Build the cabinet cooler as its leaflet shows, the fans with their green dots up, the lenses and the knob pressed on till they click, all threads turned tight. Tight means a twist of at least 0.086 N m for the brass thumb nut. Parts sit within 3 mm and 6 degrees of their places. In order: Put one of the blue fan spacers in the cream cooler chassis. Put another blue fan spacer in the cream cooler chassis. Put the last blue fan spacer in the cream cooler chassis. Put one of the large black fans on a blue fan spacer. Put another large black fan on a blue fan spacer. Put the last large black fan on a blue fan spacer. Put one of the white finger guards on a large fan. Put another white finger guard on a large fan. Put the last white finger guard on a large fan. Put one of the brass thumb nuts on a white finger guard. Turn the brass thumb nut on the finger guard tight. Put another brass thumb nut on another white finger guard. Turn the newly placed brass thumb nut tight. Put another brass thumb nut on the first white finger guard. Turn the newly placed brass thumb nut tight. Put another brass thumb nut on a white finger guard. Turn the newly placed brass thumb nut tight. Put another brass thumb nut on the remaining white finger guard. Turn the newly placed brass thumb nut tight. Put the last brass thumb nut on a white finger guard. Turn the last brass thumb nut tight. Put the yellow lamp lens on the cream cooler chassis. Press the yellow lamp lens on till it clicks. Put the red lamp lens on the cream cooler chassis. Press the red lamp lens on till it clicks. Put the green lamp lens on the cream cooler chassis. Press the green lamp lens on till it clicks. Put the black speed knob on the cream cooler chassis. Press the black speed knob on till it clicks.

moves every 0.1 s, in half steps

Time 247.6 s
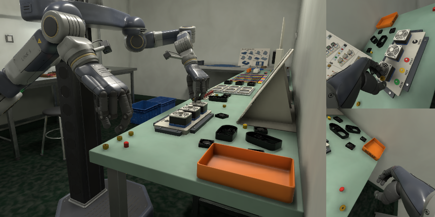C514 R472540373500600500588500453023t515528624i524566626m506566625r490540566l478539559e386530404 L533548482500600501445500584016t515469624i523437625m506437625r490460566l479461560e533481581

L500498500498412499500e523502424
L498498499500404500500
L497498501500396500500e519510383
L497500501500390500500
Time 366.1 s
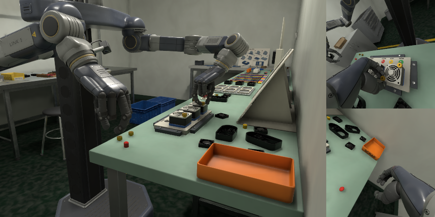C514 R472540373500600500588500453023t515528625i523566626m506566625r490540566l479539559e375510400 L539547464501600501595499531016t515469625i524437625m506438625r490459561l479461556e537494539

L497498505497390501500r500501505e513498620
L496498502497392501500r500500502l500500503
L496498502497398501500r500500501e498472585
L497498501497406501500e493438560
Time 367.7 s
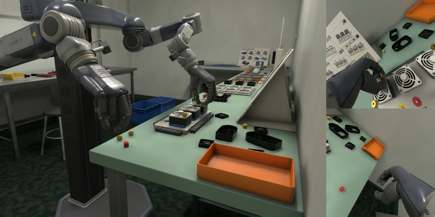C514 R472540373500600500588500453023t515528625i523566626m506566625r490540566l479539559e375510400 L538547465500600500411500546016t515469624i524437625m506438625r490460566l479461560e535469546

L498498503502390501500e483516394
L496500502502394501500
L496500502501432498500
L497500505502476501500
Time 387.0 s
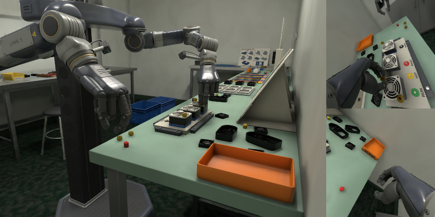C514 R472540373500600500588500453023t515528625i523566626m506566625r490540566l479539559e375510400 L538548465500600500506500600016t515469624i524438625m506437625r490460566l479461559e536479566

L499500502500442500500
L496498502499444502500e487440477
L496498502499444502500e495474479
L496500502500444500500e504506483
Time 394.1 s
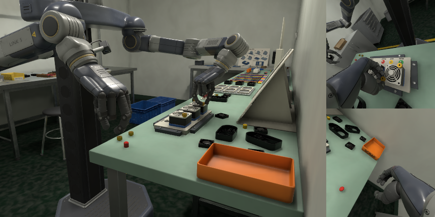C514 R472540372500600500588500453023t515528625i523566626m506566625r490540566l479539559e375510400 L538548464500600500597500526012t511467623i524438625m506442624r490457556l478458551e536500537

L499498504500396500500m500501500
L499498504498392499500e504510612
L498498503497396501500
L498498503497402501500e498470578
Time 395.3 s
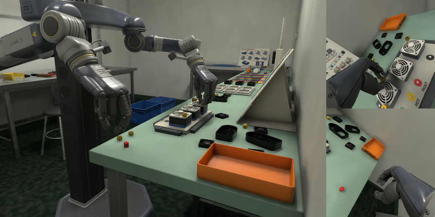C514 R472540373500600500588500453023t515528625i523566626m506566625r490540566l479539559e375509400 L538547464500600500441501581012t511467623i524438626m506442624r490457556l478458551e537499564

hold
hold
Lt505502501i500501500m501498501r500503510l501503509
Lt505495499i499505498m501501500r500503509l501502508
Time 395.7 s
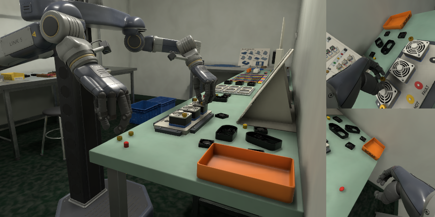C514 R472540373500600500588500453023t515528625i523566626m506566625r490540566l479539559e375509400 L538547464500600500438501579012t511467623i524438626m506442624r490458558l479459552e537499563

Lt504492498i499506498m500502499r500501504l500501503
Lm500503499r500500497l500500497
L498500503500518500500t501492498m500503499r500500497l501500497e499492512
L498500503502552501500t502490497i499504499m500504498r500500497l501499498
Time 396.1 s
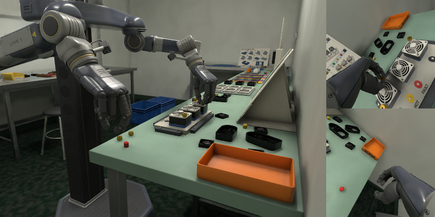C514 R472540373500600500588500453023t515528625i523566626m506566625r490540566l479539559e375509400 L538548465500600500443500582008t514465623i523442624m506442624r490460561l479461555e537499565

L501498503502574501500t502488497i499505499m500506498r500499497l501499498
L499498502499578502500t501488496i499506498m500506497
L499498502497578501500t498488496i499507498r500499497l500500498e497520501
L497498501498574499500t496486496i499509497m500506498
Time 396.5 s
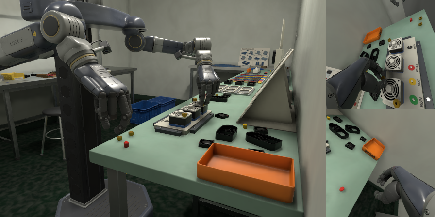C514 R472540373500600500588500453023t515528625i523566626m506566625r490540566l479539559e375510400 L539547465500600500496500600007t519464623i523440625m506444623r490459558l479460553e536501568

L494498501498548499500t495485494i499511496l500499499
Lt495484494r499499499l500499499
Lt497481493i498512496m500504498
Lr500499499l500499499
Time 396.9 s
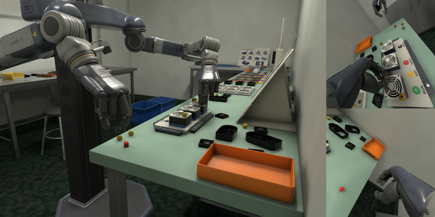C514 R472540373500600500588500453023t515528625i523566626m506566625r490540566l479539559e375509400 L539547465500600499517501599005t516464624i524442625m506446623r490458556l479459551e536503567

Lr500499499
L494500501500522500500
L496500502502558501500
L496500502503584499500t497483494i497511496m500503499e505508436
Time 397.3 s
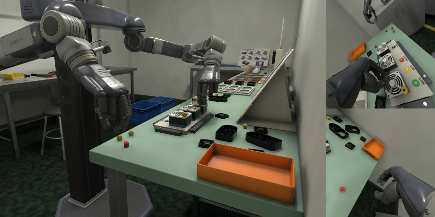C514 R472540373500600500588500453023t515528625i523566626m506566625r490540566l479539559e374509400 L539548465500600500544500590005t517463624i524441626m506447623r490457556l478458551e536505563

L496500499501600498500t496485494m500502499
L496498499500598500500t495485494e502484405
L496498502500560500500t499487495m500498501
L495498504t499487495m500496502
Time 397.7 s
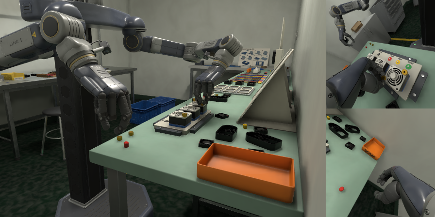C514 R472540372500600500588500453023t515528625i523566626m506566625r490540566l479539559e374510400 L539547464500600499584501554004t514464623i523440626m506449622r490457556l478458551e537504547

L497498505501504498500
hold
Lt499484494i499514495m501499501
L497500505m501500501
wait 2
Lt499485495m500498502
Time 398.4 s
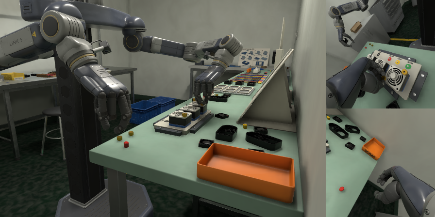C514 R472540373500600500588500453023t515528625i523566626m506566625r490540566l479539559e374509400 L538547464500600499585501553004t513464624i525441626m506448624r490457556l478458551e537503547

Lt499486496i497512496m500497502
Lt499487496
Lt499488496i497510496m500496501
Lt499490496i498509497m501495502
Lt499491497i498508497
Lt499492497
Lt499491497i497510496
Lt500490497m500496502
Lt500488496i498512496m500497502
Lt500487496
Lt500486496i498513496
Lt500487496
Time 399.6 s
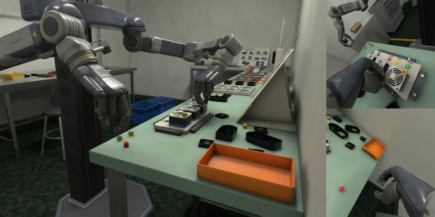C514 R472540373500600500588500453023t515528625i523566626m506566625r490540566l479539559e374509400 L538547464500600499585500553004t514464624i524441626m506448624r490457556l478458551e537503547

Lt500488496i497510496
Lt500490497i498509497
Lt500492497i498508497
Lm501496502
Lt500493498
Li498508498r500500501l500500501
Lt500491498i498510497
Lt500490497
Lt500491497i499508497r500500499
Lt499493498r500500499
Lt500495498i499505498m500497501r499500500
Lt500498500i499502500m500499501r500500501
Lt500501500i499499500m500499500
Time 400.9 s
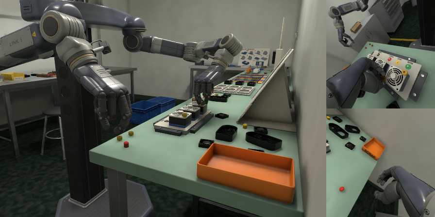C514 R472540373500600500588500453023t515528625i523566626m506566625r490540566l479539559e374510400 L538547464500600499585500553006t514465624i524441626m506448624r490457557l478458552e537503547

Lt500502500i500498500m500497500
Lt500503500i500497500m500495501
Lt500504500i500496500m500494501
Lt500503500m501489502r500500502l501502502
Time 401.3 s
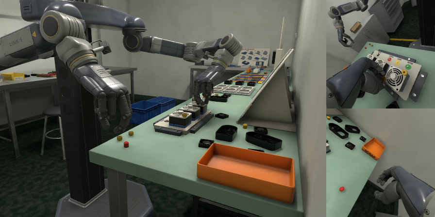C514 R472540373500600500588500453023t515528625i523566626m506566625r490540566l479539559e374509400 L538547464500600499585500553014t514469625i524437626m506444624r490457557l478458552e537503547

Lt501501500i500499499m501490501r500500504l500501503
Lm500494501r500500504l501502505
Lm500499501r500502506
L501500503500494500500t500499500i500501500r500502504l500500503
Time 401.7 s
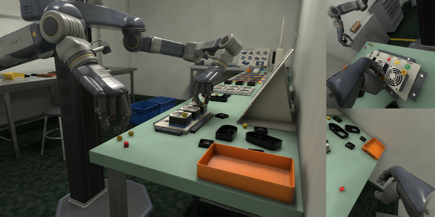C514 R472540373500600500588500453023t515528625i523566626m506566625r490540566l479539559e375509400 L538547464500600500584500554018t515470624i524437625m506436625r490459563l479461557e537503547

L501500503500458500500m500501500r500502503l500500502
L499500504500416500500r500500502l500500502e500510582
L498498506500402500500
L497496505498406499500r500500501l501501501
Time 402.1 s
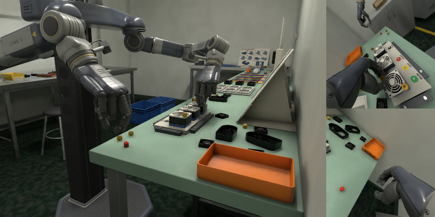C514 R472540373500600500588500453023t515528625i523566626m506566625r490540566l479539559e375509400 L538548465500600501540499592017t515469624i524437625m506437625r490459566l478460559e537505561

L497496501497412501500e497476554
L497498501497416501500
L496500502499420502500e499486516
L496500502499420502500e496530495
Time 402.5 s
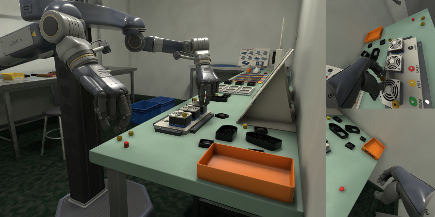C514 R472540373500600500588500453023t515528625i523566626m506566625r490540566l479539559e375509400 L538548465500600500478500598017t515469624i524437625m506437625r490460566l479461559e536500569

L499498502500416500500e493566471
L499498502498422499500e490572457
L500498500498454499500
hold
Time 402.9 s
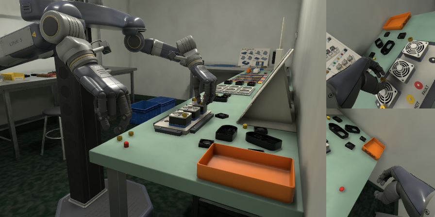C514 R472540372500600500588500453023t515528625i523566626m506566625r490540566l479539559e375509400 L538547464500600499438501579017t515469624i524437625m506437625r490460566l479461559e535512563

L499500504
L499500504
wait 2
L498500503
Lt500498500i500502500m500502500
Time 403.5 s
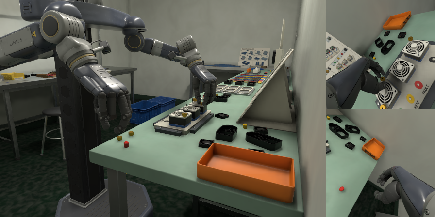C514 R472540373500600500588500453023t515528625i523566626m506566625r490540566l479539559e375509400 L538547465500600499439501579017t515469624i524438625m506437625r490460566l479461559e535512563

L498500503t500495500i500505500m500505500
L498500503t500495500i500505500
Lt500497500i499503500m500502500
Lt501493497i499503498m500503498r500500499
Lt502485494i498507497m500507496r500500497l500500498
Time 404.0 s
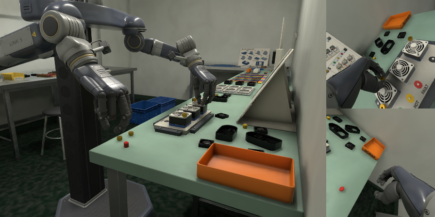C514 R472540373500600500588500453023t515528625i523566626m506566625r490540566l479539559e375509400 L537548465500600499439501579008t515465624i524442625m506441625r490460566l479461559e535512563

Ll501500497
L501498503500526500500t502487496r500500497
L501498503502562501500r500500497l501499497e499490530
L501498503500582500500t501486496i499507498r500500497
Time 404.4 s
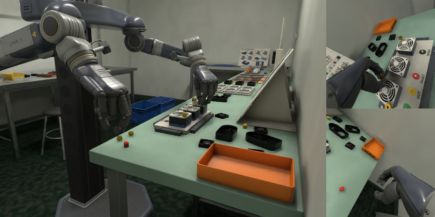C514 R472540373500600500588500453023t515528625i523566626m506566625r490540566l479539559e375509400 L538548465500600501465499594006t517463624i524441625m507442624r491460562l479461556e535511566

L499498502500586500500t500485494i499508497r500500497l500500498
L497498501500586500500t498485495r500500497l500500498
L496496499497562501500t495488495m500504498l500500498
L496496499497528501500t493486494i498511496r499499498l500499498
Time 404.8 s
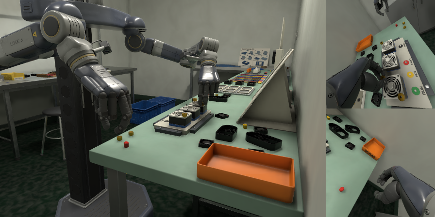C514 R472540373500600500588500453023t515528625i523566626m506566625r490540566l479539559e375509400 L538548465500600500515500599005t522463624i524440625m506445623r491460559l479460553e534512566

Lt491484493i497512495m500503498r499499498
Lt491482492m500504498l500499499
Lt496485494i498511496m500503498r500499499
Lt496493498i499505499m500501500
Lt500501500i501500500m500499500r500500501
L494496501t500502500i500498500m500498500l500501501
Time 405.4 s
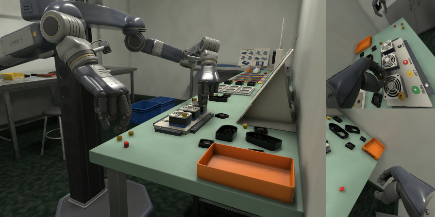C514 R472540373500600500588500453023t515528625i523566626m506566625r490540566l479539559e374509400 L538548465500600500517500599005t522462623i524440625m505445624r490459557l479459552e534512565

Lt499503500i500497500m501496500
Lt499502500i500497500
hold
hold
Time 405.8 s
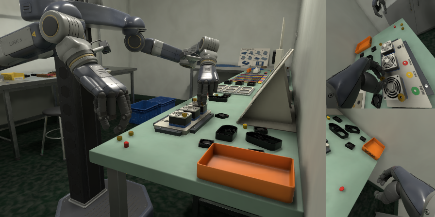C514 R472540373500600500588500453023t515528625i523566626m506566625r490540566l479539559e374509400 L538547465500600500517500599012t522466624i525437625m506441624r490459558l478460553e534512565

R501498503498498499500 Lt500501500i500499500m500499500
R498502521498488499500 L501486506500496500500t497504500i500497500m500495500r500500502l501500502e503488502
R493506546500476500500 L502466511500490500500t495505501i499498500m500494501r500501504l500500503e506474509
R492508562500468500500 L509460533500482500500t495505501
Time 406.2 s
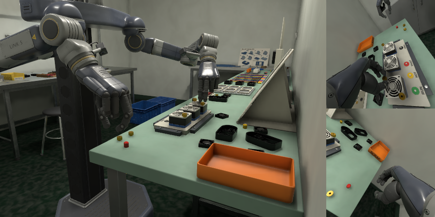C514 R471541379500600500593500464023t515528625i523566626m506566625r490540566l479539559e373511402 L538543466500600500512500599019t518470624i524435625m506436624r490460561l478460555e535509566

R491510566500464500500 L518468563500474500500t496503501r500502503
R490510568500464500500e488510514 L526482586500468500500r500500502l500500502
R491510566500464500500 L531492593500464500500r500500502
R492510565500464500500 L531496596500462500500r500500502e463502586
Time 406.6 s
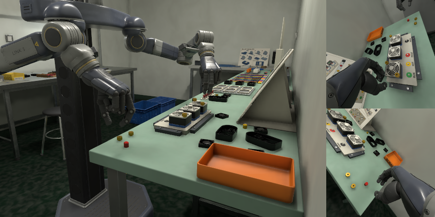C514 R469544393500600499600499491023t515528625i523566626m506566625r490540566l479539559e370514405 L544539485500600499486501599022t516472625i524435625m506435625r490461564l478460557e530509582

R491512564502464501500 L530496598500462500500r500500502l501500502e457498585
R490520561502464501500 L530498598500464500500e452500578
R493526553500466500500 L531498596502464501500r500499501
R495522535500476500500 L531498596502462501500r500499501l500500501
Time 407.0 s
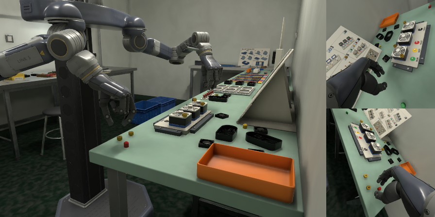C514 R468549406500600500598500517023t515528625i523566626m506566625r490540566l479539559e369518408 L552539506500600499459501591022t516472625i524435625m506435625r490460566l479460559e520509600

R497514515500488500500 L531498596500462500500
L531496596500464500500e445502552
R499502502500498500500 L531496596503464499500e447498546
L531498596502462501500e449498540
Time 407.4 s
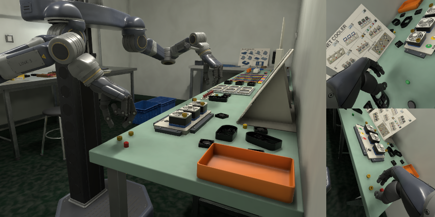C514 R468550407500600499598500521023t515528625i523566626m506566625r490540566l479539559e369519408 L559538528500600499434500575022t516472625i524435625m506435625r490460566l478460559e507511612

L531498596500462500500e450498534
R498498499 L530498598500464500500e451500530
L530496595500464500500e454500525
L524502579503468499500
